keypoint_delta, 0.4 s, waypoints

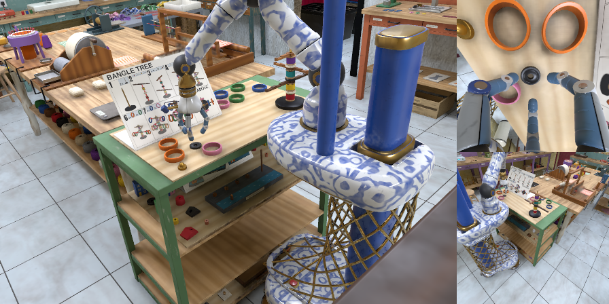R -177 643 1233, 0 100 -1, 10 1 100, 56, tips 0 -36 147, 31 18 147, -31 18 147. Base. Camera 1560, -4 51 86, 100 7 0

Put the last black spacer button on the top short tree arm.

R504538496499501502498499502t500500500i500500500m500500500 B500500500
